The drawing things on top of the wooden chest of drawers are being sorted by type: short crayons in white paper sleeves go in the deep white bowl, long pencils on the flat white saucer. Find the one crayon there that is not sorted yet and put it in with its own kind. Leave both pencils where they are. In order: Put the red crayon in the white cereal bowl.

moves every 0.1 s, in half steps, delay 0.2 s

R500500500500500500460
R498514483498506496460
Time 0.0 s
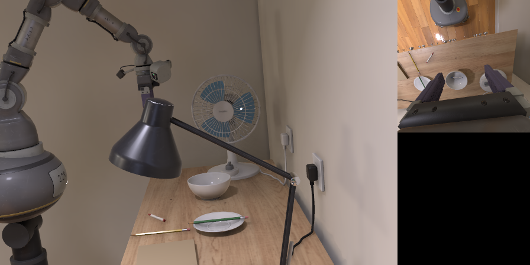C511 R451562666500600500501500600094e385453649

R499538456496516491460
R497562430492526484500
R496576415490532480500
R496582411489534478467
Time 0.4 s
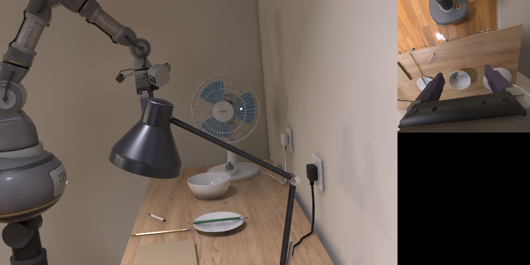C511 R451570657506600496512503599066e386453649

R496584411489534478500
R499586411489534477500
R499586411489534477500
R500588413489536477500
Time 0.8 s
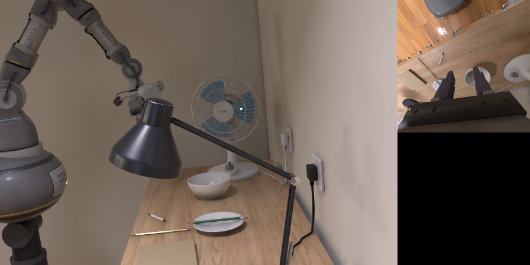C511 R450584643516598488532506594044e392457651

R500588413489536477500
R502590417489534477500
R505592420489534477500
R507596423489536477500
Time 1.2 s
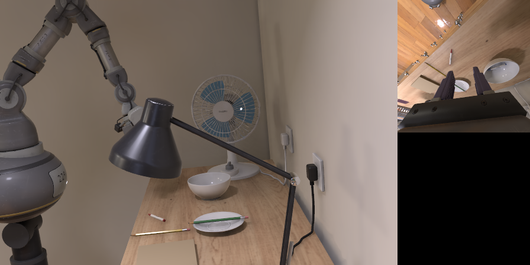C511 R449603625527593475556506582044e404469659

R509598427489536477500
R511594437489532478500
R512584447489528483500
R511564463491522487500
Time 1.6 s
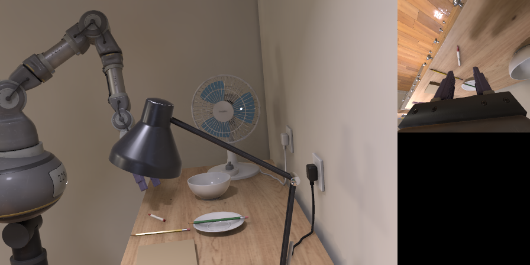C511 R451619613532588464572503569044e418490665

R508542480495514489500
R505522493
R501508497499502498500
hold
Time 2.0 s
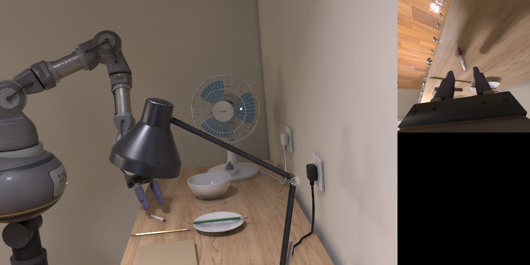C511 R452629608533584457579500561044e422503668

R500500500
hold
hold
R504510498
R510528493500498500500
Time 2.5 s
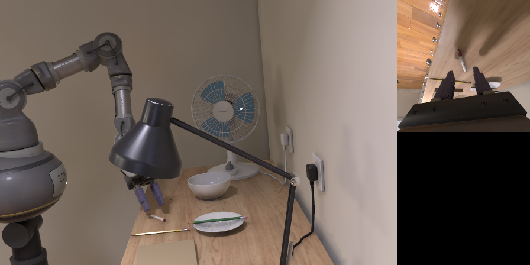C511 R452629607533584457579500561044e422504668

R513534489
R509530491
R505514496
hold
